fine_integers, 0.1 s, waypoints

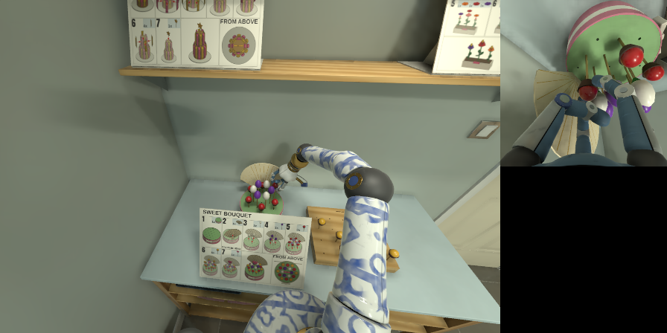R 674 103 978, 14 36 -92, -53 81 24, 36, tips 0 28 103, 21 11 151, -23 11 151. Base. Camera 25 162 1629, 76 10 -64, 12 -99 0
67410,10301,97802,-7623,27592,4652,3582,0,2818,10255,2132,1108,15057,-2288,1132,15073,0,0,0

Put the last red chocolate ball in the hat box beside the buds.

67211,10276,97002,-7634,27251,4536,2124,0,2862,10287,1517,1003,14895,-1685,985,14918,2,28,0
